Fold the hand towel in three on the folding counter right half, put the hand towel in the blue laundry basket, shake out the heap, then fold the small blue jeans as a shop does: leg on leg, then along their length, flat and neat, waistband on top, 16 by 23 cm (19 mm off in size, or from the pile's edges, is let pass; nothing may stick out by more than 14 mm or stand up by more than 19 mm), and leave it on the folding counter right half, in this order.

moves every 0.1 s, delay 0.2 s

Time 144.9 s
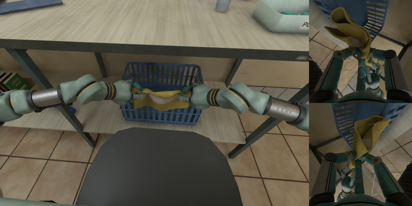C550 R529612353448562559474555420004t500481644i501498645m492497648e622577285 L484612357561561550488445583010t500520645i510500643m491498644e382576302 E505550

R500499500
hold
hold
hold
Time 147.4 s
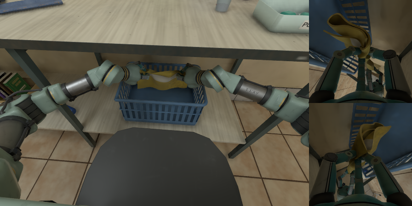C550 R532613388462555574475571434005t500480644i500498645m491497648e608578299 L486613391549555567486429569011t500520645i510500643m491498644e400585312 E505550

R500517507496501496500 L501517508497500504500
R500525511494501495500e485498512 L501525511495499505500
R500528513494501495500 L502528512495499506500
R501528513494501495500 L501528512495499506500
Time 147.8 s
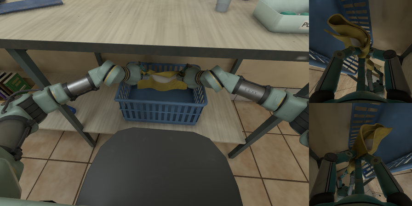C550 R532615389464557573475570433005t500480644i500498645m491497648e607579300 L486615392548557566487430570011t500520645i510500643m491498644e401585313 E505550

R501528512494500495500 L502528512495499506500
R501528512494501495500 L502528512495499506500e520500510
R501528512494501495500 L502528513495499506500
R501528513494501495500 L501528513494499506500
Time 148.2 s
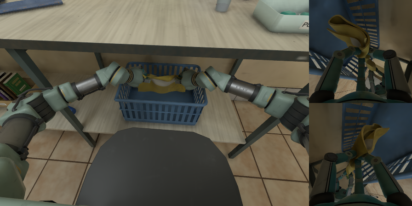C550 R532625393467564569479566428004t500480644i500498645m491497648e602579303 L487625396544564563491433574010t500520645i510500643m491498644e406587315 E505550

R501527512494501495500 L501526512495499505500
R500519508 L500519508496499504500
R500510504497500498500
R500503500499500499500 L500502501
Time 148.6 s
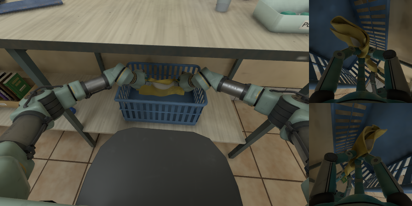C550 R532635397471571565481562424004t500480644i500498645m491497648e595580307 L487634400539570559494438578010t500520645i510500644m491498644e412587318 E505550

hold
hold
hold
hold
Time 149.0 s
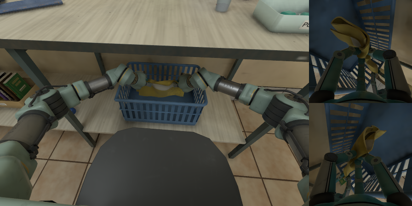C550 R533638398473573563482561423004t500480644i500498645m491497648e593580308 L487637402537572558495439579010t500520645i510500644m491498644e415587319 E505550

hold
L501498500
hold
hold
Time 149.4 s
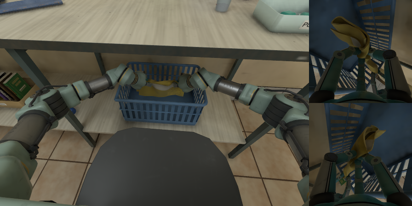C550 R533638398473573563482561423004t500480644i500498645m491497648e593580308 L487637402537572558495439579010t500520645i510500644m491498644e415587319 E505550

hold
hold
hold
hold
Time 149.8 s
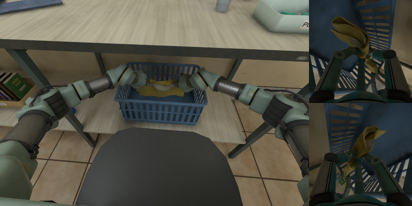C550 R533638398473573563482561423004t500480644i500498645m491497648e593580308 L487637402537572558495439579010t500520645i510500644m491498644e415587319 E505550

hold
hold
hold
hold
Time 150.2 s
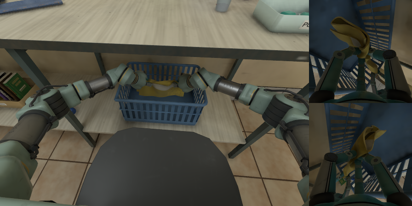C550 R533638398473573563482561423004t500480644i500498645m491497648e593580308 L488637402537572558495439579010t500520645i510500644m491498644e415587319 E505550

hold
R500498499
hold
hold
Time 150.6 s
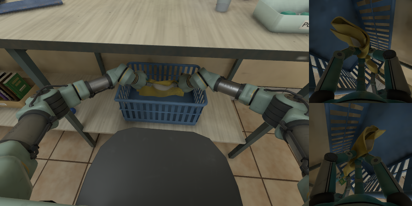C550 R533638398473573563482561423004t500480644i500498645m491497648e593580308 L488637402537572558495439579010t500520645i510500644m491498644e415587319 E505550

Re497509498
Re495517496
Re493524494
Re492526493
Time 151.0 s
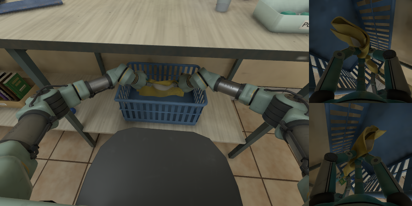C550 R533638398473573563482561423004t500480644i500498645m491497648e593581307 L488637402537572558495439579010t500520645i510500644m491498644e415587319 E505550

Re491526493
Re490525493
hold
hold
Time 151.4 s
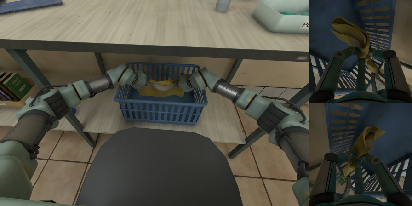C550 R533638398473573563482561423004t500480644i500498645m491497648e591588305 L487637402537572558495439579010t500520645i510500644m491498644e415587319 E505550

hold
hold
hold
R500500499 L500500499
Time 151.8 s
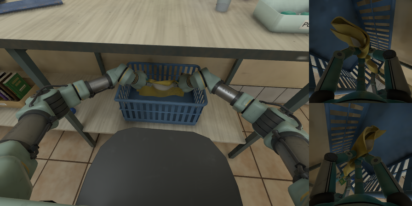C550 R533638398473573563482561423004t500480644i500498645m491497648e590592304 L487637402537572558495439579010t500520645i510500644m491498644e415587319 E505550

R500504499e497508501 L500505499e502506501
R500508499e497512501 L500509499e502510501
R500509499e497512501 L500509499e502511501
hold
hold
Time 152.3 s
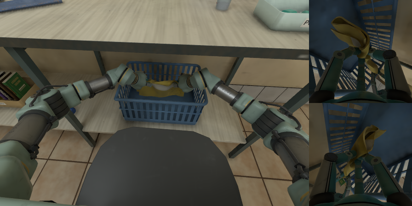C550 R533638398473573563482561423004t500480644i500498645m491497648e590592304 L487638402537572558495439579010t500520645i510500644m491498644e415586319 E505550

hold
hold
hold
L500499499
B504500500
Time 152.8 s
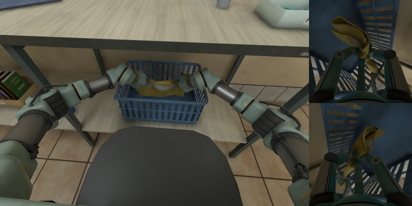C550 R533638398473573563482561423004t500480644i500498645m491497648e590593304 L487637402537572558495439579010t500520645i510500644m491498644e415587319 E505550

B515500500
B528501500
B539501499
B547501499
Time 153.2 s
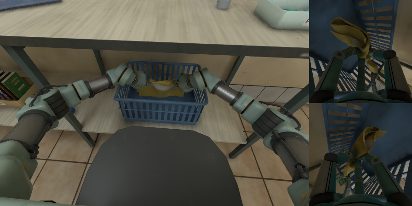C550 R533637399473572564482561423004t500480644i500498645m491497648e590593305 L487637403537572559495439579010t500520645i510500644m491498644e415587320 E505550

B550501499
B549501500
B543501500
B534501500
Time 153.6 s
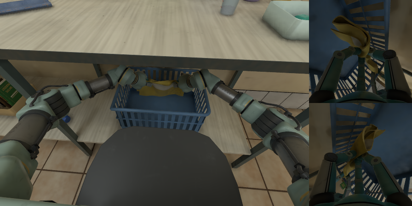C550 R533638398473573563482561423004t500480644i500498645m491497648e590593304 L487638402537572558495439579010t500520645i510500644m491498644e415587319 E505550

R500497498 B522500499
B510500499
hold
hold
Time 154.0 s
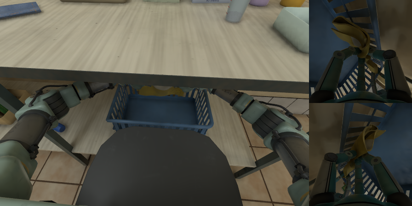C551 R533638397473573563482561422004t500480644i500498645m491497648e590592302 L487638401537572558495439579010t500520645i510500644m491498644e415586318 E505550

hold
hold
hold
hold
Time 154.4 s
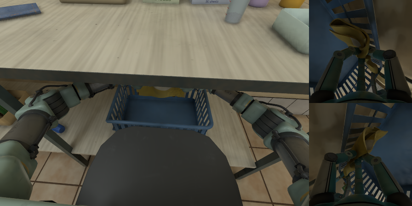C550 R533637398473572563482561423004t500480644i500498645m491497648e590593304 L487637402537572558495439579010t500520645i510500644m491498644e415587319 E505550

hold
hold
hold
hold
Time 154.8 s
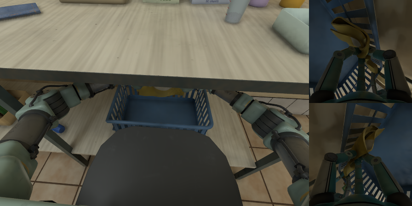C550 R533638398473573563482561423004t500480644i500498645m491497648e590593304 L487637402537572558495439579010t500520645i510500644m491498644e415587319 E505550

hold
hold
hold
hold
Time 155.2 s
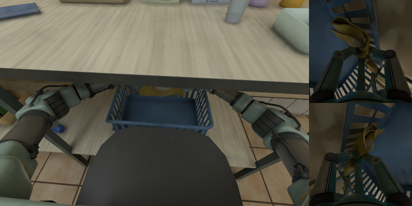C550 R533638398473573563482561423004t500480644i500498645m491497648e590593304 L487637402537572558495439579010t500520645i510500644m491498644e415587319 E505550

hold
hold
hold
hold
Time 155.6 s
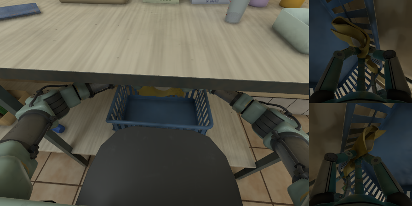C550 R533638398473573563482561423004t500480644i500498645m491497648e590593304 L487637402537572558495439579010t500520645i510500644m491498644e415587319 E505550

hold
hold
hold
hold
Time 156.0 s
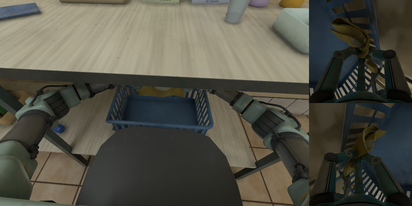C550 R533638398473573563482561423004t500480644i500498645m491497648e590593304 L487637402537572558495439579010t500520645i510500644m491498644e415587319 E505550

hold
hold
hold
hold
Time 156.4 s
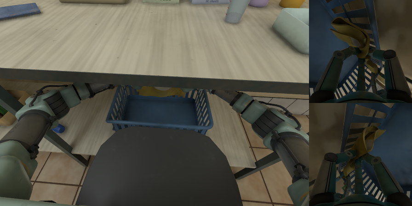C550 R533638398473573563482561423004t500480644i500498645m491497648e590593304 L487637402537572558495439579010t500520645i510500644m491498644e415587319 E505550

R499507499498501497500 L499507499499499503500
R499516499497501495500 L498516498497498506500
R497523499495501493500 L498524498496498508500
R498526499495502492500 L498527498495497509500
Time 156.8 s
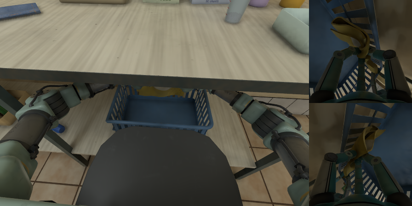C550 R533638398473573563482561422004t500480644i500498645m491497648e590593304 L487638402537573558495439579010t500520645i510500644m491498644e415587319 E505550

R497526498494502491500 L498527498495497509500
R497526498494502491500 L498528497495497509500
R498526498495502493500e478499509 L498526497496498508500
R499525498495501494500e481498508 L499526497497499507500
